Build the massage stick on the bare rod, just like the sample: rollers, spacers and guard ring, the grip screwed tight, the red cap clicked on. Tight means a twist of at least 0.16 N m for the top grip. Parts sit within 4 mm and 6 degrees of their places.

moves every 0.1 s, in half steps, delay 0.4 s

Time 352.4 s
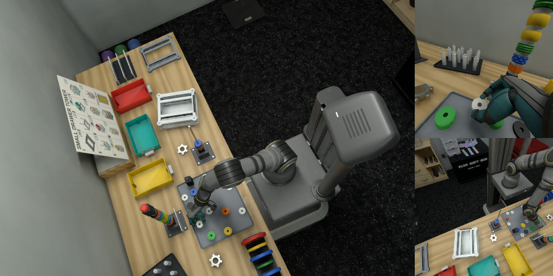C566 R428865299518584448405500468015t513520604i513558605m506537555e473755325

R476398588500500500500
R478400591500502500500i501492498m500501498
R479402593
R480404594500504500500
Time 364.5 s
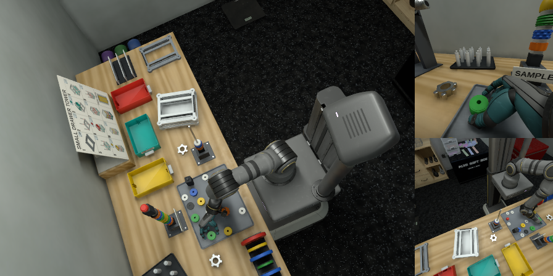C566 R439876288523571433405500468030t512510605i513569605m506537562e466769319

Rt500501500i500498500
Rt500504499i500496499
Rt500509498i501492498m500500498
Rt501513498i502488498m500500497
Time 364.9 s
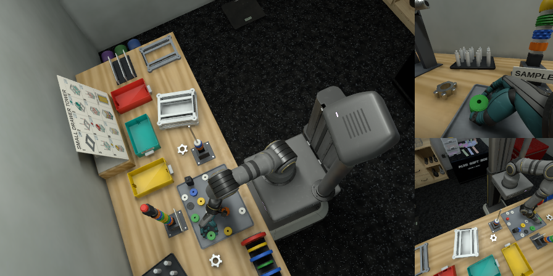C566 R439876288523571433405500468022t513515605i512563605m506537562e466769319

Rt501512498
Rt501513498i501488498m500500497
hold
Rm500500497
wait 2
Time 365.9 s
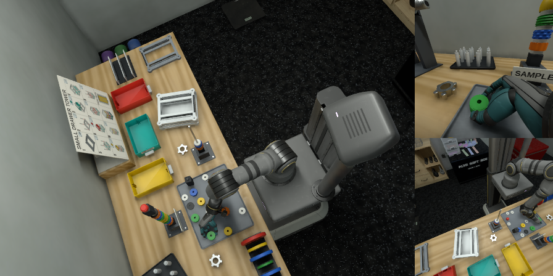C566 R439876288523571433405500468020t513517605i512561605m506537556e466769319

R485396537
R479388554
R473386570500500500500
R472388578
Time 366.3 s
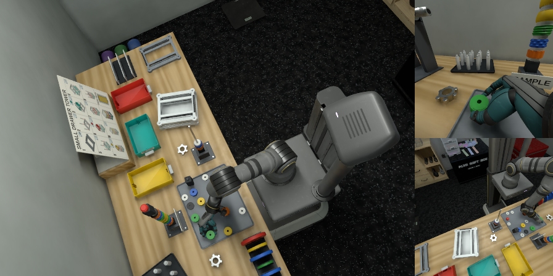C566 R439869289523571433405500468020t513517605i512561605m506537554e468764321

R469390585
R468392588
R471396591500502500500
R470398594
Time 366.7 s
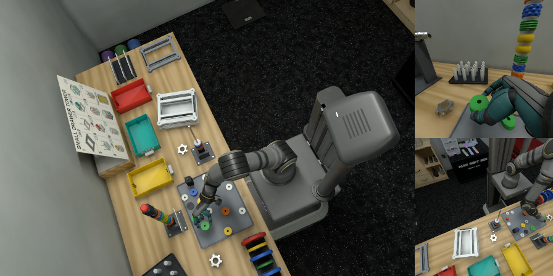C566 R436851298522571433405500468020t513517605i512561605m506538553e477749329

R471400595
R471402598499502498500
R473406602500504497500
R475408605500506497500
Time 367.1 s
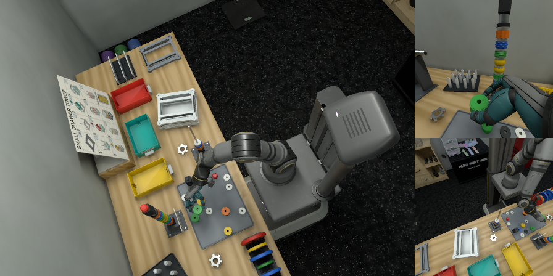C566 R431835311522571433405500469020t513517605i512561605m506538553e487739340

R478412608500506500500
R480414611500506500500
R484418613500508500500
R488422616500510500500
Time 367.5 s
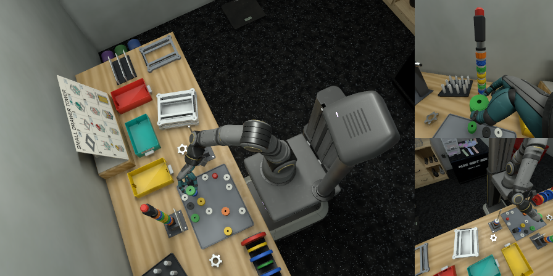C566 R426816329521571432404500471020t513517605i512561605m506538553e496735348

R495426618500512500500
R501430621500516500500
R508434621500520500500
R515438619500522500500
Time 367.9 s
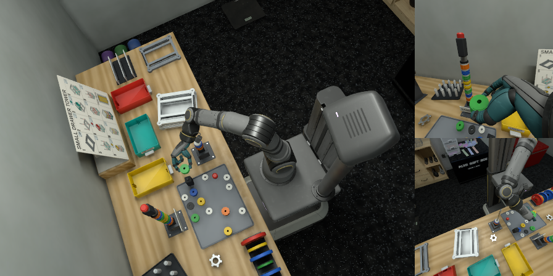C566 R424801348518571432403500475020t513517605i512561605m506538553e498734352

R520448610500522500500
R523458596500522500500
R524476576499520498500e494502509
R520492557500518500500e493502505
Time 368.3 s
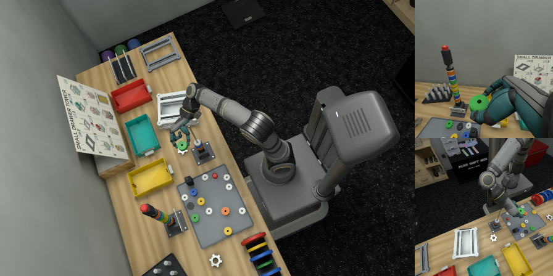C566 R424790369511571430401500485020t513517605i512561605m506538553e497734355

R513516537500514500500e491502504
R508534521
R504538512
R501532504
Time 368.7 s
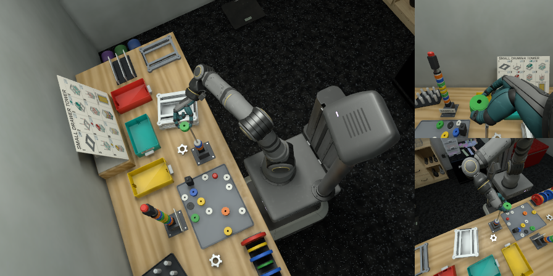C566 R428783385502571429400500497020t513517605i512561605m506538553e496735358

R500520500
hold
hold
hold
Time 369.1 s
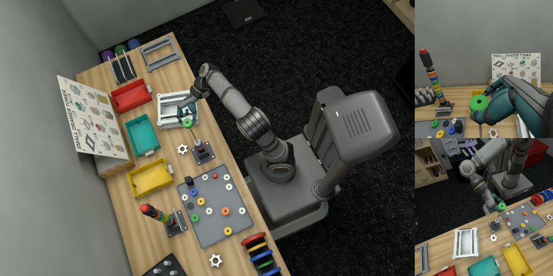C566 R430788389498571429400500502020t513517605i512561605m506538553e494735358

hold
hold
hold
R497500500
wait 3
R499500498
R498502497
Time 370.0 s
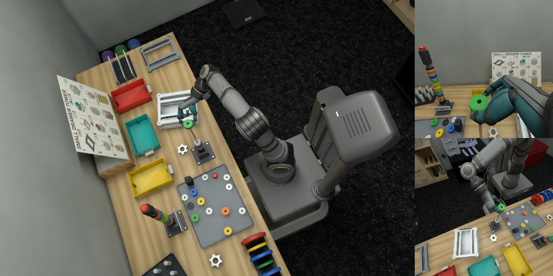C566 R430790389498571429400500502020t513517605i512561605m506538553e493736358

R498506497
R499512498
R500518500
R500524500
R500530500
R497540500
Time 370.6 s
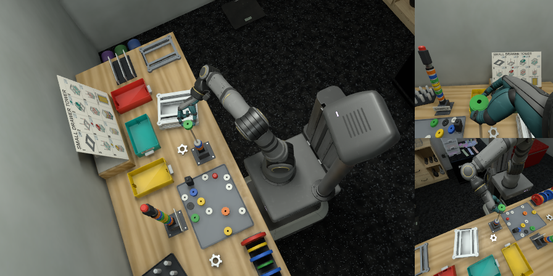C566 R429790388498571429400500502020t513517605i512561605m506538553e493736358

R497554500
R499570498
R500588500
R500604500
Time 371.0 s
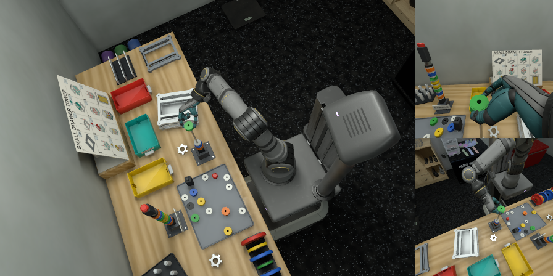C566 R430795388498571429400500502020t513517605i512561605m506538553e492736359

R500616500
R500618500
R500610500e442550521
R500596500e449548518
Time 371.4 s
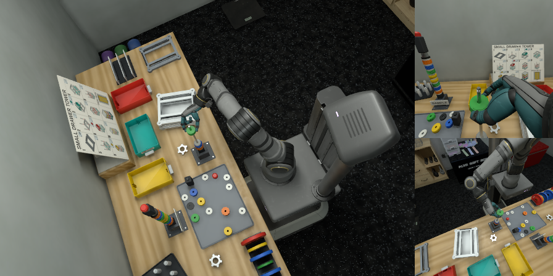C566 R429807388498571429400500502020t513517605i512561605m506538553e487739360

R499576498
R500556500
R500538500
R500524500
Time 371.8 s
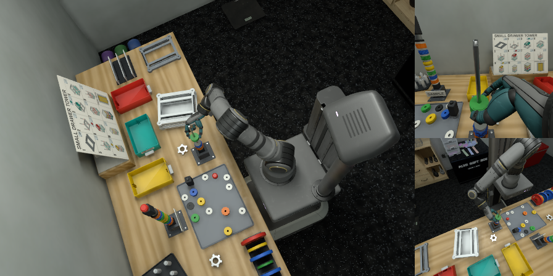C566 R429826388498571429400500502020t513517605i512561605m506538553e477746364

R500512500
R499506498
hold
hold
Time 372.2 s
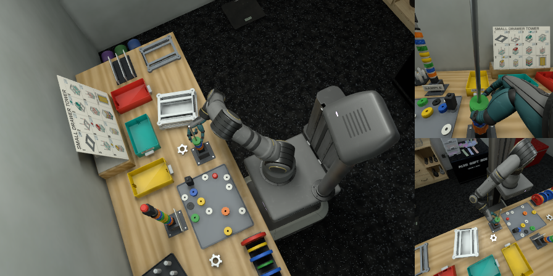C566 R429836388498571429400500502020t513517605i512561605m506538553e471752367

hold
R500498500t501506499i501494499
R500496503t501500500i500499500
R500494514t500499500i500501500
R501492529t500499500i500502500
